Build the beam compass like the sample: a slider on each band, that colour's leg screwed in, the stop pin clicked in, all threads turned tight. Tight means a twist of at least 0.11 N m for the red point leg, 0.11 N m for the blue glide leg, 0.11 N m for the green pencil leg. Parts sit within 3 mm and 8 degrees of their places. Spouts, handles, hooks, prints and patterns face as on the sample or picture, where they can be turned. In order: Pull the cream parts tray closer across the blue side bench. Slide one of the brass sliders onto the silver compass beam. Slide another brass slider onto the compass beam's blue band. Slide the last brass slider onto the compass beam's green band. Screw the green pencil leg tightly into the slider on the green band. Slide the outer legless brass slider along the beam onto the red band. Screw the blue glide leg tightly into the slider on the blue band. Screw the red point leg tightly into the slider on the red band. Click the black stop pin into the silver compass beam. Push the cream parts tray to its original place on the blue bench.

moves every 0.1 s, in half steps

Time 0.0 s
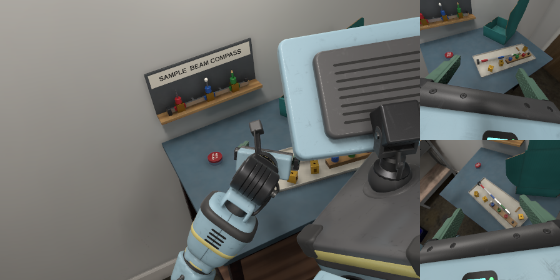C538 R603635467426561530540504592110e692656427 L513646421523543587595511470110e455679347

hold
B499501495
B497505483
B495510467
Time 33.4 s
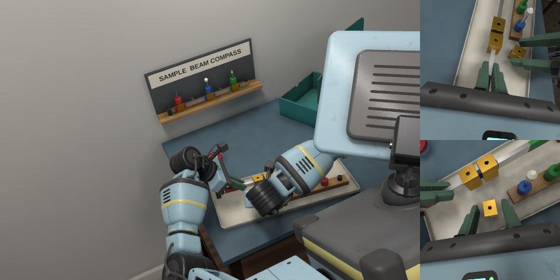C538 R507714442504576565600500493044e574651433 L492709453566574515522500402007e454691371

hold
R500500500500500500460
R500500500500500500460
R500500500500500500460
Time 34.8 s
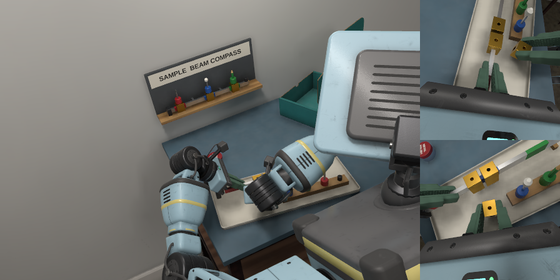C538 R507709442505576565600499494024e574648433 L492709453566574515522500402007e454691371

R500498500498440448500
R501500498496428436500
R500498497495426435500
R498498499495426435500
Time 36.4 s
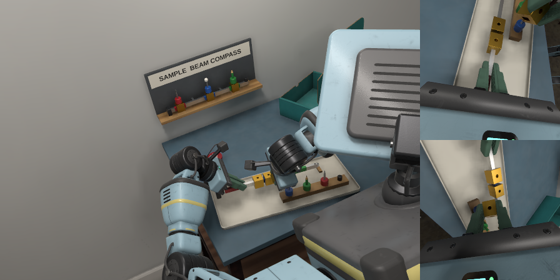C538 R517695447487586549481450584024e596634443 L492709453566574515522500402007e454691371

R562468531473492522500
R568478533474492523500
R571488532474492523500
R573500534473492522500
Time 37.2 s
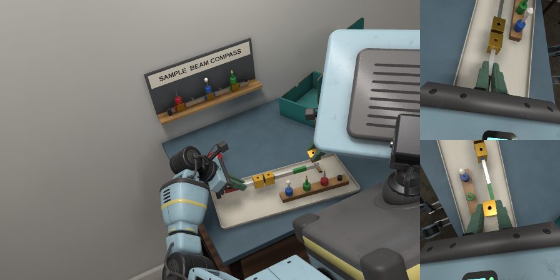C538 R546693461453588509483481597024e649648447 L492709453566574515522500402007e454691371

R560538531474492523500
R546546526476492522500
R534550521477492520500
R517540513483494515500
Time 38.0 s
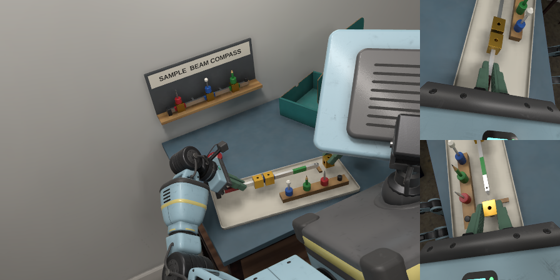C538 R557707467436575486478500598024e662662441 L492709453566574515522500402007e454691371

hold
R497498498
R491498495500498500500
R482500494
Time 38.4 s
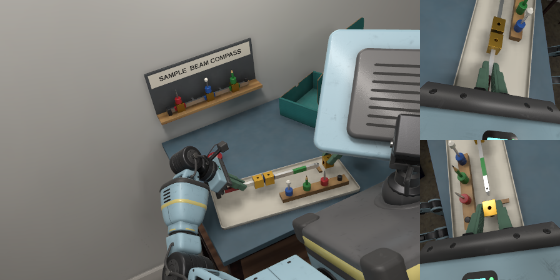C538 R557707467436575485477500597024e661662442 L492709453566574515522500402007e454691371

R476500494
R476500494
R478500496
R484500495
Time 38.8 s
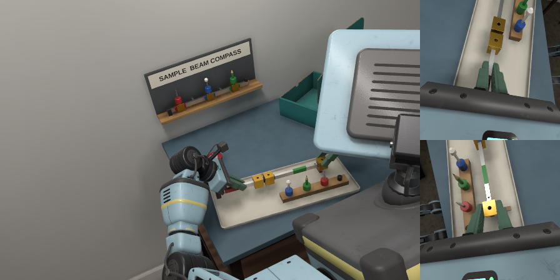C538 R552707466436575485477500597024e657662443 L492709453566574515522500402007e454691371

R490498497
hold
hold
hold
R494500501 L505498504
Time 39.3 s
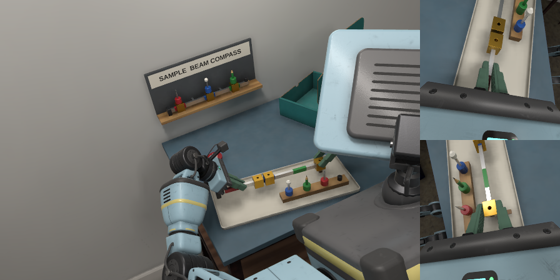C538 R550707466436575485477500597024e656662444 L492709453566574515522500402007e454691371

R485502503 L510500510
R472506506500502500500 L515506519
R463512509 L520512526501502498500
R463518509e463502512 L522518524
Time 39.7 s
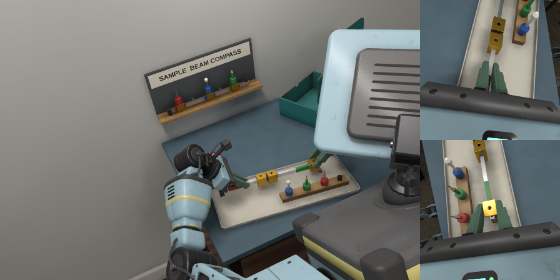C538 R545709467436575485478500598024e651663446 L495711457566574514521500402007e457690374

R470522510 L517522521
R481518505 L510522513
R492516501 L505518504
R497510500 L502510501
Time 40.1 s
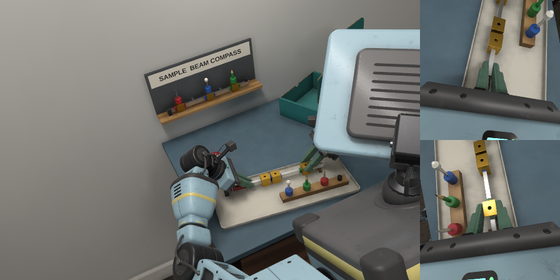C538 R540713468436575485478500598024e646665447 L498715460567573514520500402007e460691376

R500504500500500500510 L500506500
R500500500
hold
hold
hold
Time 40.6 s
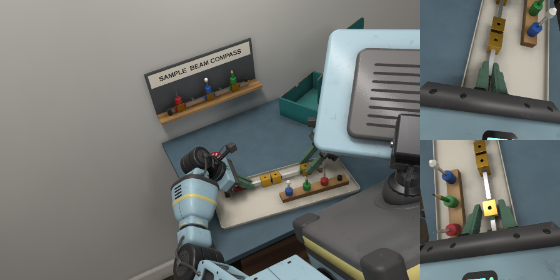C538 R540714468436575485478500598034e646665447 L498716460567573514520501402007e460691376

hold
R500492500
R500482500
R501468498
R501460498
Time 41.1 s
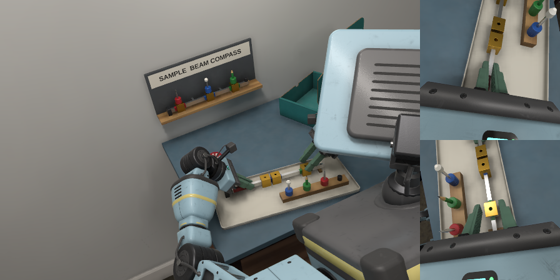C538 R540710468436575485478500598034e646664447 L498716460567573514521500402007e460691376

R500462500
R500474500504496501500
R500488500525472507500
R499496502548444510500
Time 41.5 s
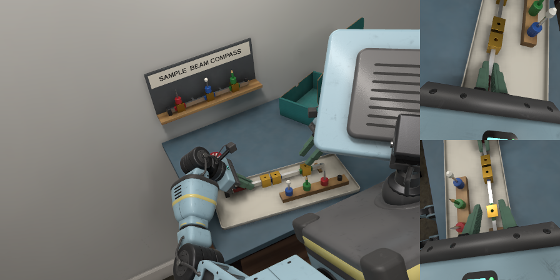C538 R540704468435575486470492595034e647662447 L498716460567573514521500402007e460691376

R500500500560432511500
R500500500561430512500
R502500501561430512500e500506500
R500500500559430513500
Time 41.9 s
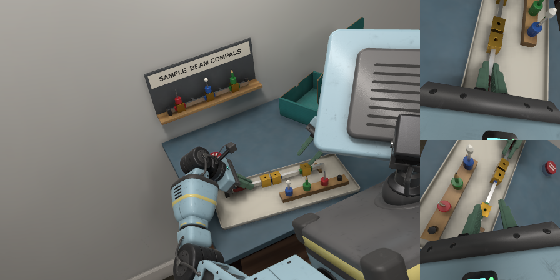C538 R540704469436575487432452555034e646664447 L498716460567573514521500402007e460691376

R500500500559430513500
R500502500561430512500
R500500500561430512500
R498500499561430512500e501504498
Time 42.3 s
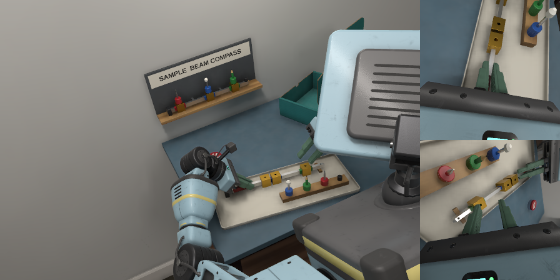C538 R540704468436575486425434489034e646666447 L498716460567573514521500402007e460691376

R500500500561430512500
R500500500557434511505
R500500497536456503500
R499498492515480494500
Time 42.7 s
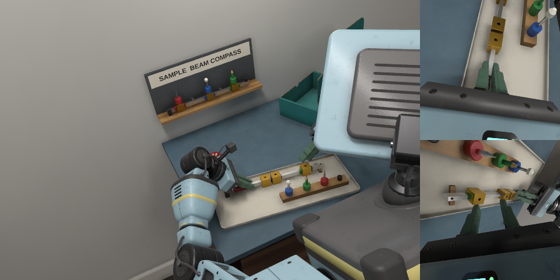C538 R540704468436576486447444436039e646667447 L498716460567573514521500402007e460691376

R498494483509488485500
R497492475512486479500
R496490472512482474500
R498488470511480473500
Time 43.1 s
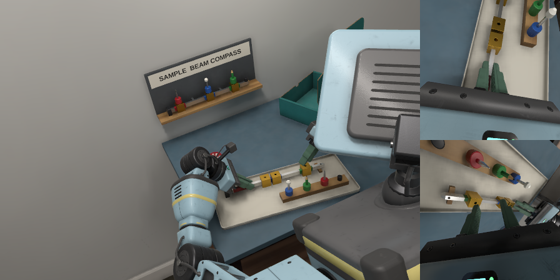C538 R539703463450585486449458425039e640662449 L498716460567573514521500402007e460691376

R498486473512482474500
R498488473514482473500
R496488472514480473500
R496490472514480473500
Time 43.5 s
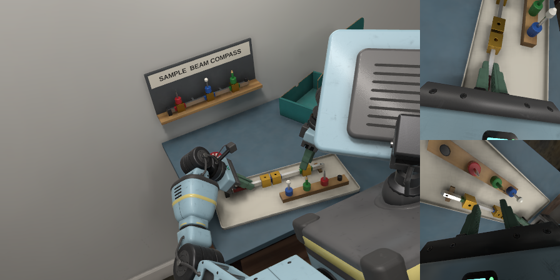C538 R539700457470595490454476415039e631655450 L498716460567573514521501402007e460691376

R498490470514480473500e453462502
R498494470514480473500e450462499
R496498472512482474500
R495500474511484476500
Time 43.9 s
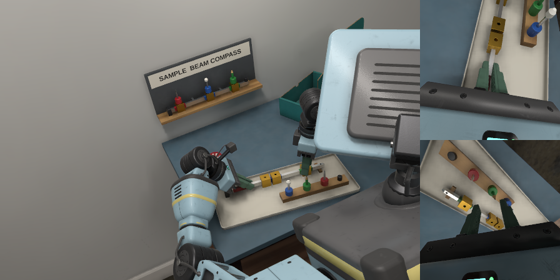C538 R538698451490599497464493407039e620648450 L498716460566573514521501402007e460691376

R498500480508488483500 L500500500
R499502489504492488500
hold
hold
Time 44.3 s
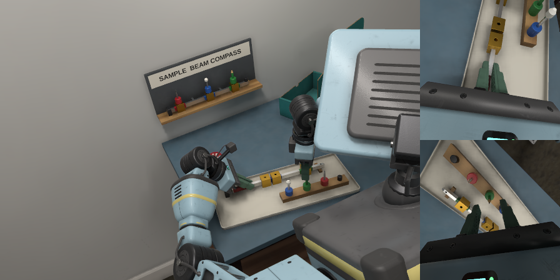C538 R538699448500600500470501405039e615646449 L498716460567573514521500402007e460691376

hold
R500508500
R500520500
R500540500
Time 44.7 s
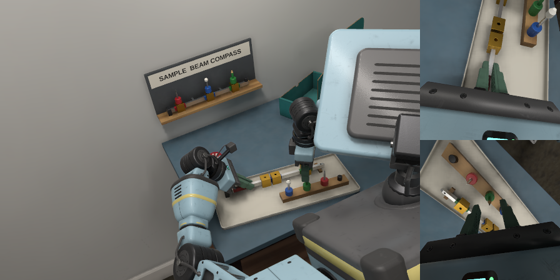C538 R538702448500600500470501405039e615647450 L498716460567573514521501402007e460691376

R502554501
R502556501
R500548500
R500532500
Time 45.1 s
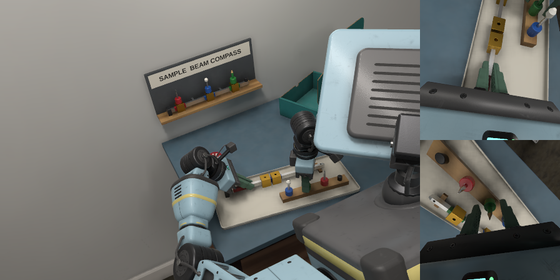C538 R538713448500600500470500405039e615653450 L498716460567573514520500402007e460691376

R500518500
hold
hold
R500500500500500500461
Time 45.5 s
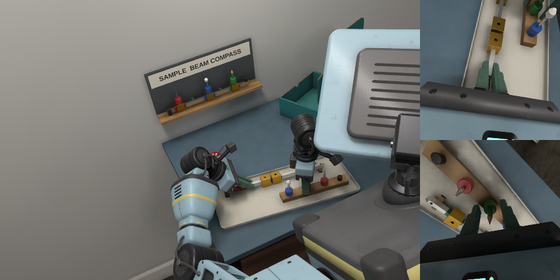C538 R538714449500600500470500405039e615654450 L498716460567573514521501402007e460691376

hold
hold
hold
hold
hold
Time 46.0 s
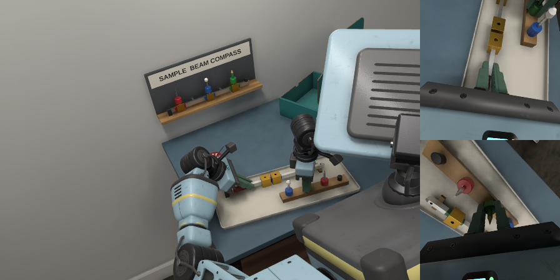C538 R538714449500600500470500405020e615654450 L498716460567573514521501402007e460691376

R500492500
R500484500
R500474503500502500500
R503466510500504500500
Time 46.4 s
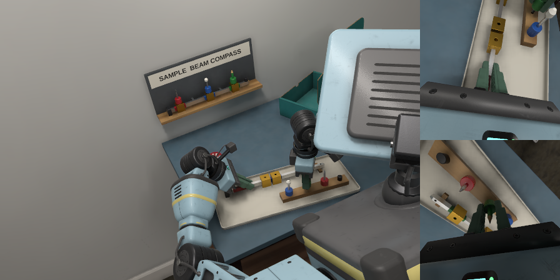C538 R538710449500600500469500405021e615653450 L498716460567573514521500402007e460691376

R505464532500512500500
R508468555500520500500
R510474571500526500500
R514478577500528500500
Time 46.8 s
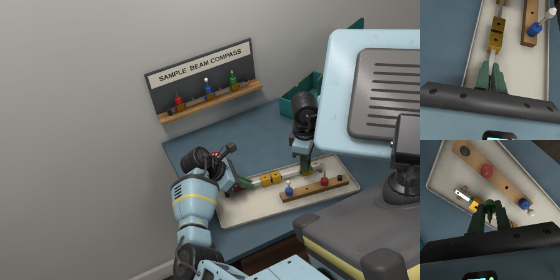C538 R540704462500600500454500411021e616649450 L498716460567573514521501402007e460691376

R511486561500522500500
R505490539502514501500
R502496517
R501498506500502500500
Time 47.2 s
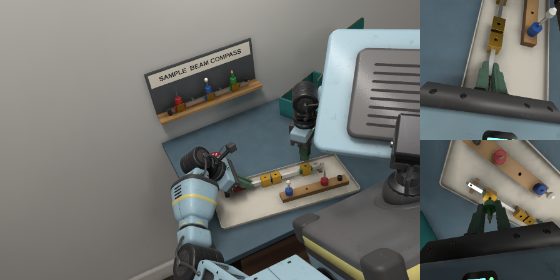C538 R541702469500600500446500416021e616648450 L498716460567573514521500402007e460691376

hold
hold
R500504500
R500508500
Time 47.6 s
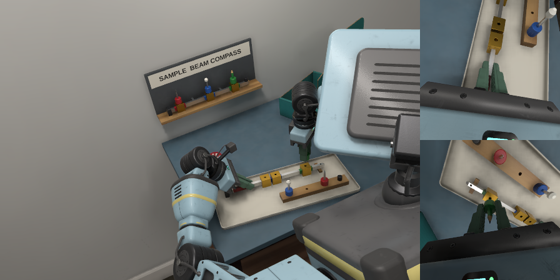C538 R541702469500600500446500416021e616649450 L498716460567573514521501402007e460691376

R497514500
R497520500
R497522500
R500518500
